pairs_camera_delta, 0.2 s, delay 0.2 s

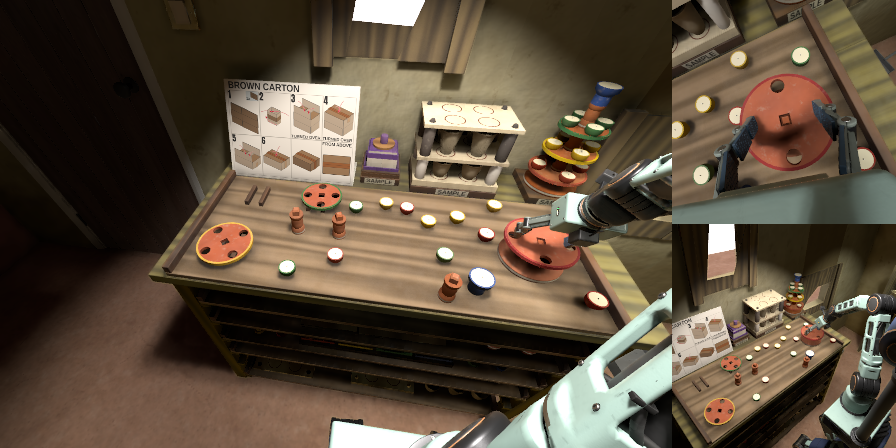R 488 29 687, 16 28 95, 95 22 -22, 95. Base. Head 8 45. Camera 607, 0 -71 -71

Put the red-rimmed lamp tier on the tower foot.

position x=+1 y=+7 z=+6 rotation rx=+0.1 ry=+0.0 rz=+0.0 grip=-12 | base forward=+0 left=+0 turn_left=+0.0 | head pan=+0.1 tilt=+0.1
